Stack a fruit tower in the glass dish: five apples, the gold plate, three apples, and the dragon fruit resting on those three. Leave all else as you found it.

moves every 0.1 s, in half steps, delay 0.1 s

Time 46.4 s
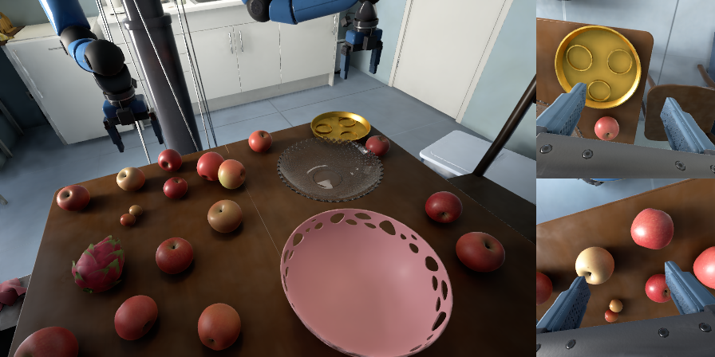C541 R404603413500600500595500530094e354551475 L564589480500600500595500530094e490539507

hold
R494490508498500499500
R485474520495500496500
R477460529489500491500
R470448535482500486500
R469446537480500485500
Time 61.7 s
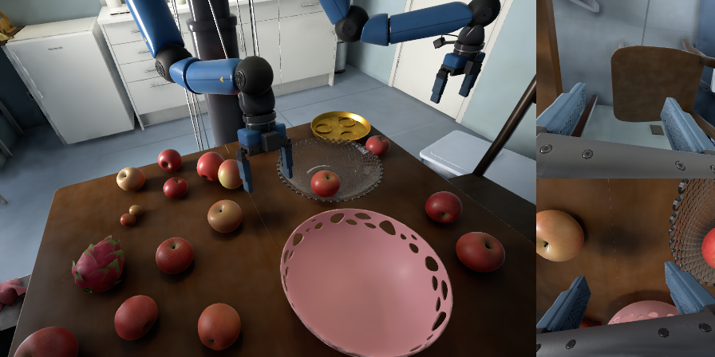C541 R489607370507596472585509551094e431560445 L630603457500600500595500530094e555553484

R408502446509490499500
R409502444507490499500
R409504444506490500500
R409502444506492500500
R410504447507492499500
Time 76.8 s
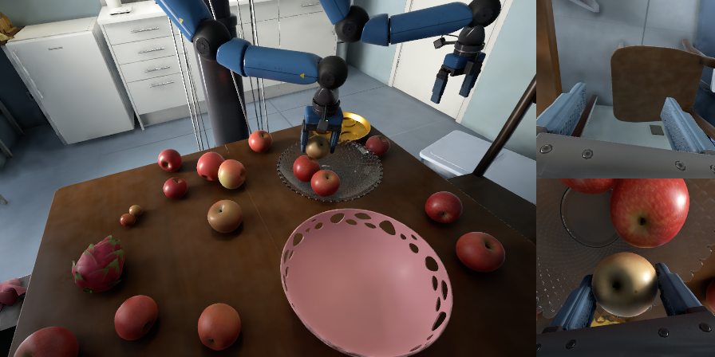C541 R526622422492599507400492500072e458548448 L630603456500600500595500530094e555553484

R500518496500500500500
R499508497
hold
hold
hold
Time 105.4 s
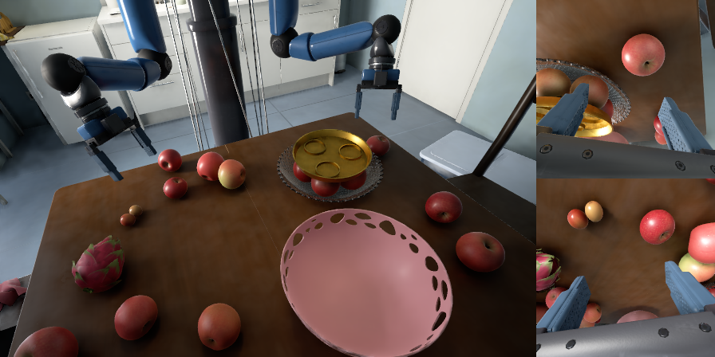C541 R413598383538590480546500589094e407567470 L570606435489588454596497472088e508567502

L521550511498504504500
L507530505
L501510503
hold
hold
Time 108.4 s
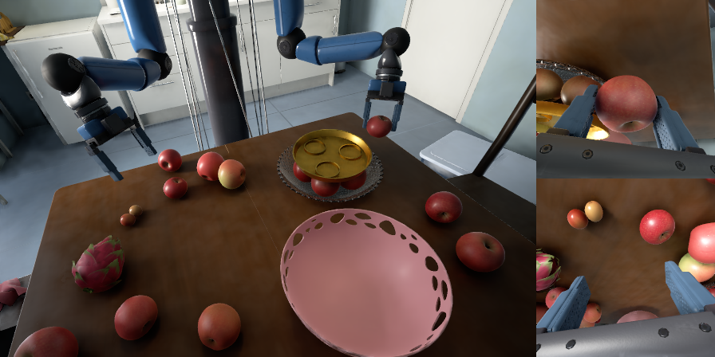C541 R413598383538590480546500589094e407567470 L570608429485587453595499468068e512567499

L450450455
L435470442500500500500
L429488437501500498500
L425500436
L425508436
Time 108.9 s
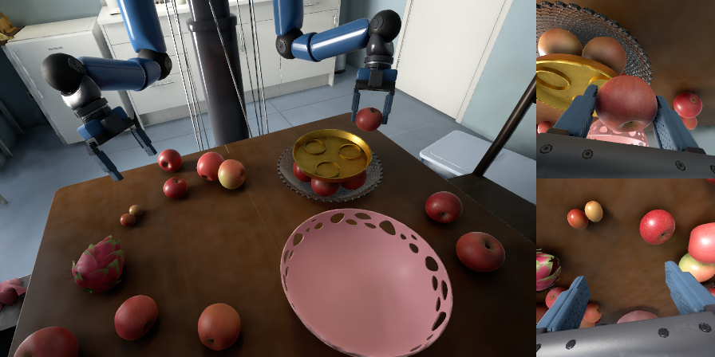C541 R413598383538591480547500589094e407567470 L556598416486587454595499468068e511567499

L428514435500500500500
L430516435
L430518435
L433522437
L448524448499502497500
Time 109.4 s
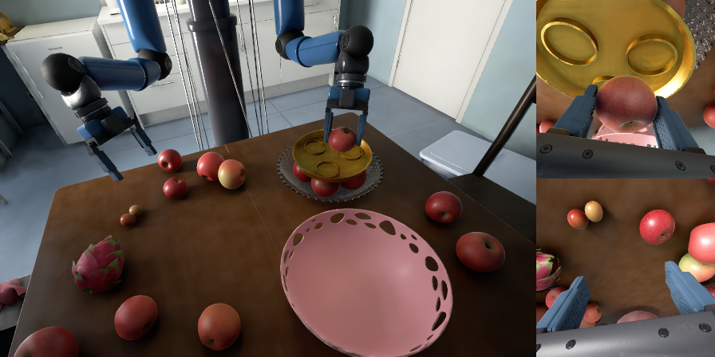C541 R413598383538591480546500589094e407567470 L535601398486588454595498468068e511567496

L464524461
L480520474500500500500
L495516487
L500508496
L500502500
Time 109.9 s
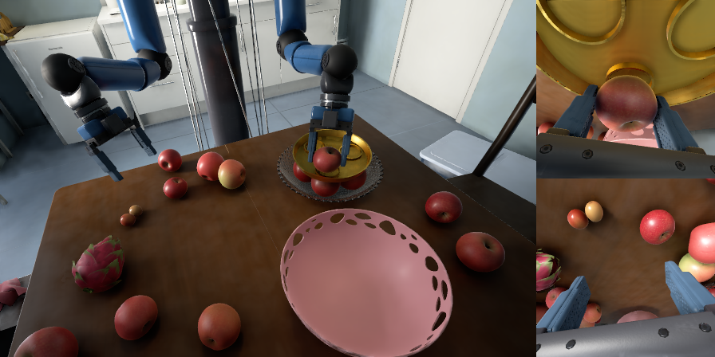C541 R413598383538590480546500589094e407567470 L527608388487588454595497468068e512566491

hold
hold
L500500500500500500526
hold
hold
hold
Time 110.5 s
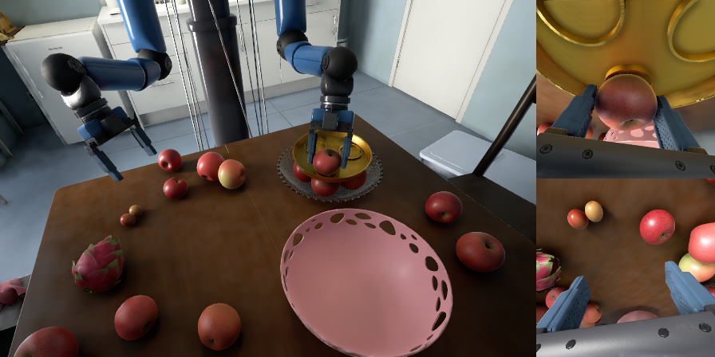C541 R413598383538590480546500589094e407567470 L527608388487588454595497468078e512566491

L499498502
hold
L503486508
L509462519500498500500
L527448524500494500500
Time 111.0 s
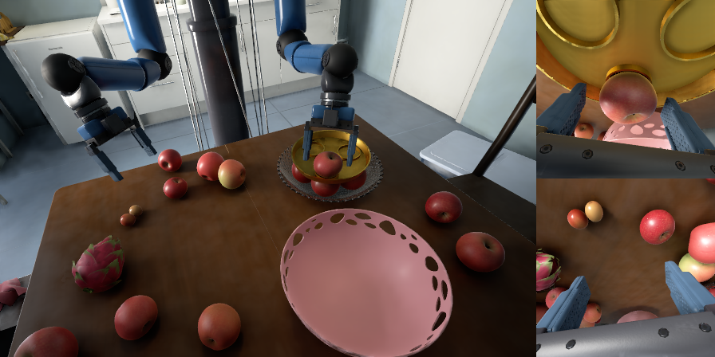C541 R413598383538590480546500589094e407567470 L527606390487588454595497468094e512566492

L552446520499488502500
L577456507499486502500
L596474495499484502500
L604488485499482502500
L606496480500482500500
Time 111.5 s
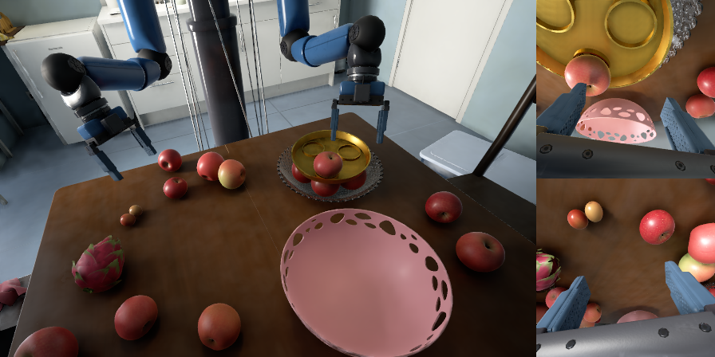C541 R413598383538590480546500589094e407567470 L546594392491587452598499480094e515566489

L605502477500482500500
L603506476500482500500
L601512471500482500500
L598520468498482499500
L592532463498482499500
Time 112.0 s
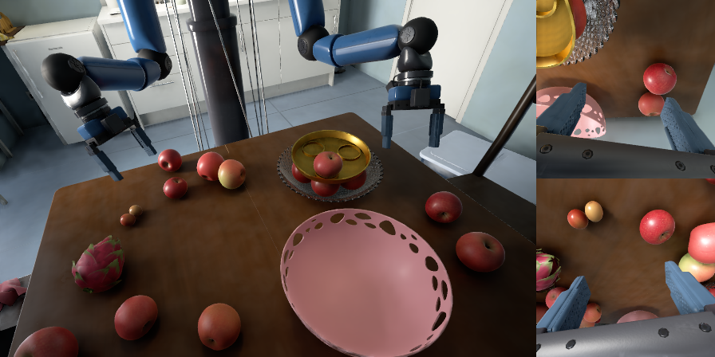C541 R413598383538590480546500589094e407567470 L575596385499587451600500497094e527562477

L580548456500484500500
L557554457498486499500
L531554463498492499500
L511540474500496500500
L498518488
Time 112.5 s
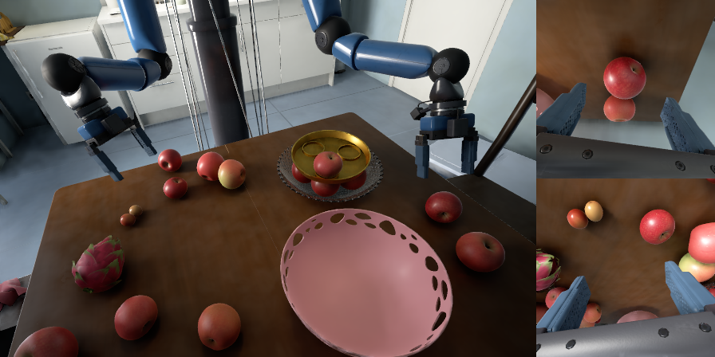C541 R413598383538590480546500589094e407567470 L592610374504587450600501509094e539555466

L496504498
hold
hold
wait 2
L498500499
L498500499
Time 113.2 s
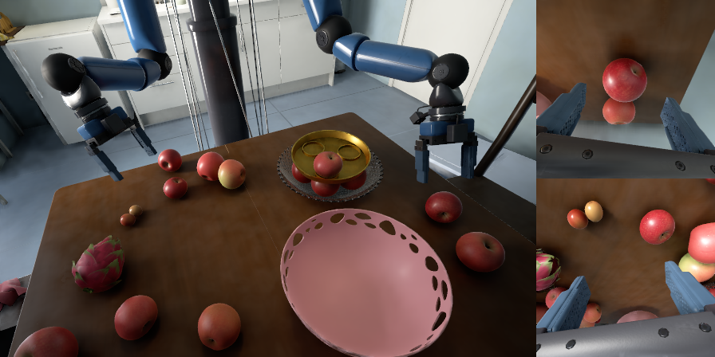C541 R413598383538590480546500589094e407567470 L592611373504587450600500509094e539554464

hold
hold
L502524486500500500495
L501550472
L501560466
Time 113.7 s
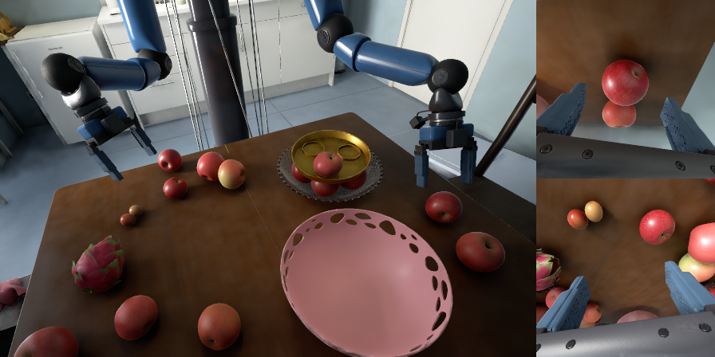C541 R413598383538590480546500589094e407567470 L592615371504587450600500509094e540553463

L503558467
L502542475498500499495
L500526485
L499512493501500498495
hold
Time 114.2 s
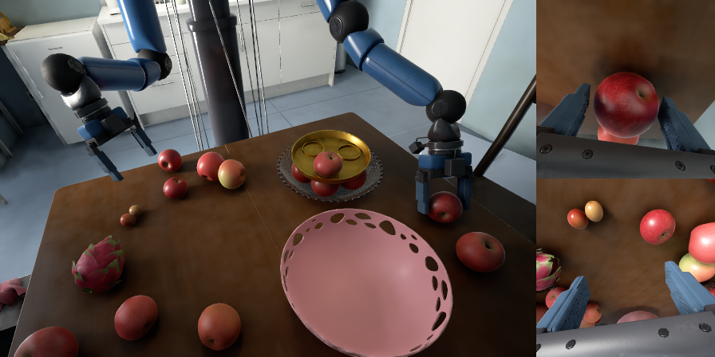C541 R413598383538590480546500589094e407567470 L592627364504586450600500509080e546544452

L499500502500500500495
hold
L502500501500500500495
hold
L500498500500498500495
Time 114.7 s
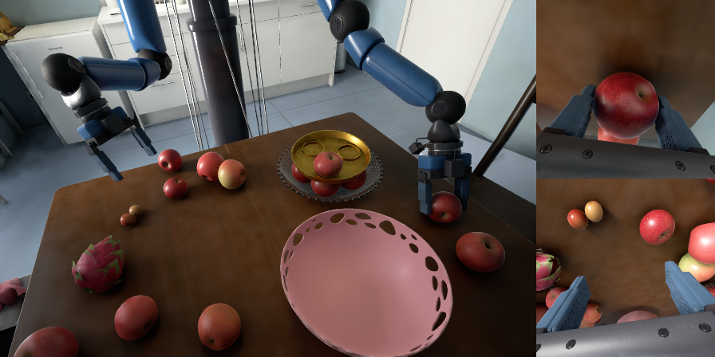C541 R413598383538590480546500589094e407567470 L592627364505587450600500509073e546543452

L497480501
L495456502500498500495
L485438509500496500500
L473430519500490500500
L472442521500490500500
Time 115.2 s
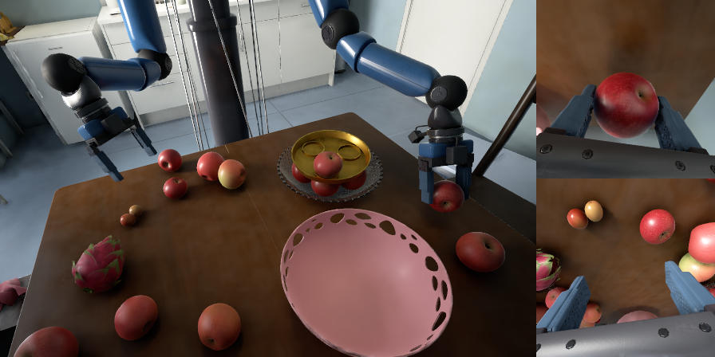C541 R413598383538591480546500589094e407567470 L590617365506587451599500512072e541549457

L485472511
L497494503
hold
hold
hold
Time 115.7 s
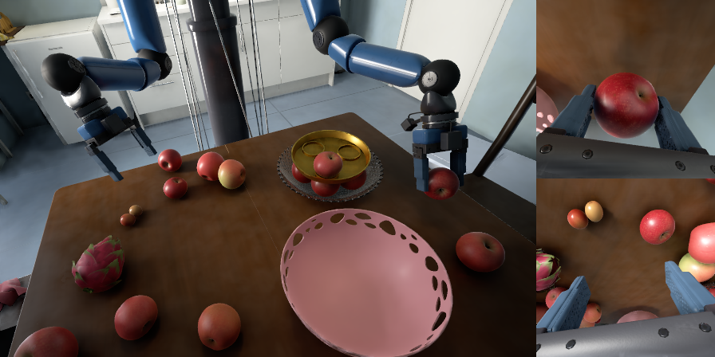C541 R413598383538591480546500589094e406567470 L587612368508587451599500515072e537553462

L488472519498496499500
L473446538498494499500
L450446552501488498500
L430454557501482498500
L419466557500480500500
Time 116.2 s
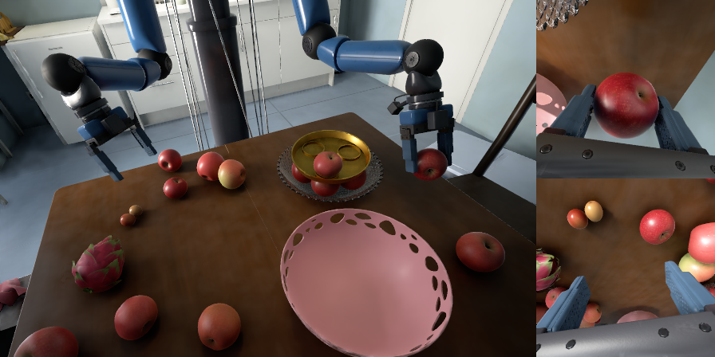C541 R413598383538591480546500589094e407567470 L579602376512587452597499523072e530559470

L416474555500478500500
L412480554501478498500
L408484554501478498500
L408488554500478500500
L408490552500478500500
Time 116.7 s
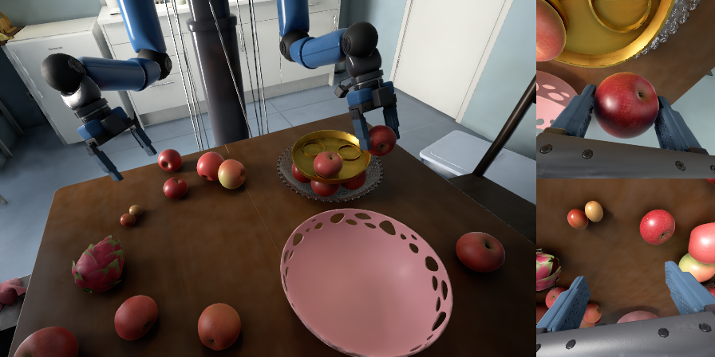C541 R413598383538591480546500589094e406567470 L555596392524586455590498543072e515566488

L406494552500478500500
L406500552500478500500
L408510552500478500500
L414522550501480498500
L434536537501486498500
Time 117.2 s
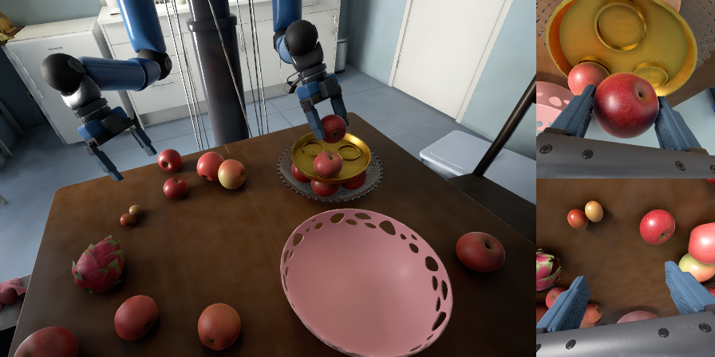C541 R413598383538590480546500589094e407567470 L530596406533586461579497561072e509567505

L458544523502490501500
L480538511
L494526504
L499512502
hold
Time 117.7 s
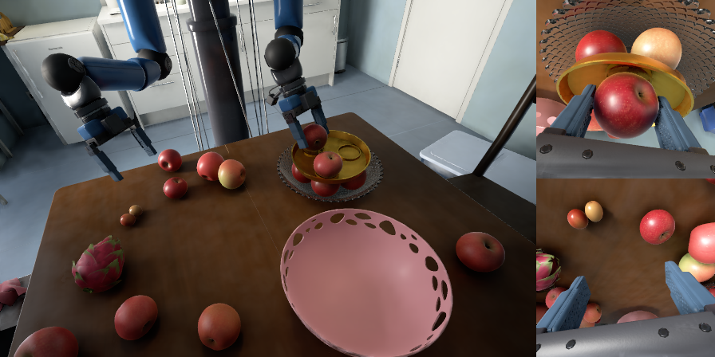C541 R413598383538590480546500589094e407567470 L522605411536586464575496566072e510566511

hold
hold
R500500500500500500496 L500500500500500500522
hold
hold
hold
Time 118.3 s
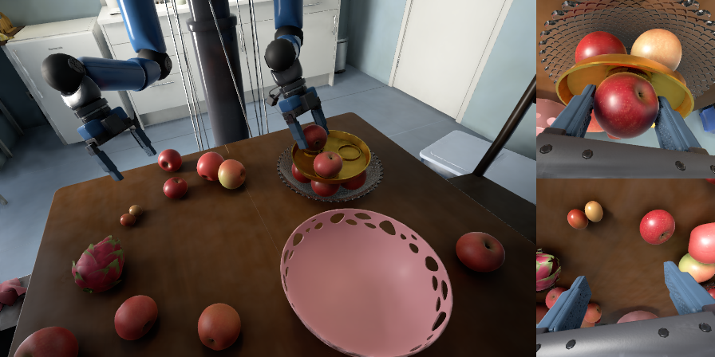C541 R413598383538590480547500589090e407567470 L522606411536586464575496566072e510566511

hold
hold
R500500504501502503500 L500496500
R501506522503506503500 L500472500
R501514539502512505500 L504444502
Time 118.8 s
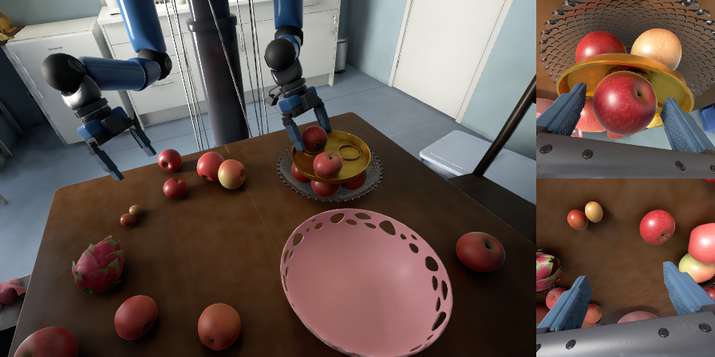C541 R413598383537591480547500588090e407567470 L522605411536586464575496566094e510566511

R499516543503522508500 L521430513501500503500
R500514541507530509500 L541428526
R501512539509532510500 L562444537503500503500
R499514539511532511500 L579466544502500505500
R499514539511532511500 L587482550502500505500
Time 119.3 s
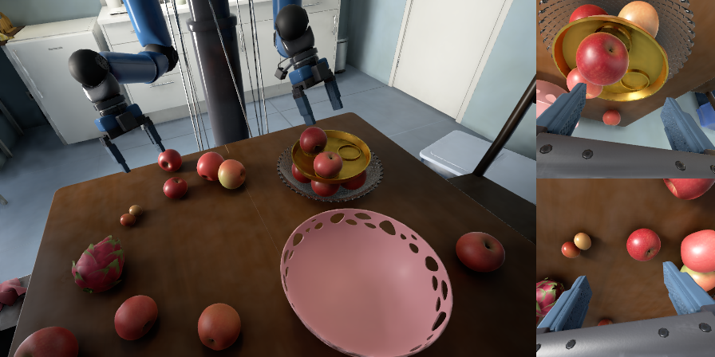C541 R413602394525594478565500576090e408566484 L531588416534587465576497566094e509566511

R500514541509530508500 L589494551503502503500
R500514541509530508500 L589502551
R499512539511532509500 L588506553503500503500
R498514540512532507500 L590506553
R500514541513532505500 L590506549503500503500
